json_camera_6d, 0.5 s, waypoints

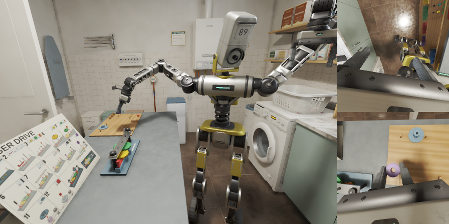R -346 -12 1121, -44 88 17, -25 -30 92, 32. L 563 -190 647, 3 95 31, -92 -10 39, 110. Base. Camera 507, -3 -95 -32
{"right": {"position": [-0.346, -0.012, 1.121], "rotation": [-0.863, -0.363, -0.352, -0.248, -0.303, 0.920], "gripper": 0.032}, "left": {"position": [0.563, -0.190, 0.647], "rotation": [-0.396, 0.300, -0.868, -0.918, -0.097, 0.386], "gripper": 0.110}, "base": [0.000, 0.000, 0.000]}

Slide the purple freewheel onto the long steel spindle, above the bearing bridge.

{"right": {"position": [-0.274, 0.037, 0.975], "rotation": [-0.776, -0.292, -0.560, -0.498, -0.262, 0.827], "gripper": 0.000}, "left": {"position": [0.563, -0.190, 0.648], "rotation": [-0.396, 0.300, -0.868, -0.918, -0.097, 0.385], "gripper": 0.110}, "base": [0.000, 0.000, 0.000]}
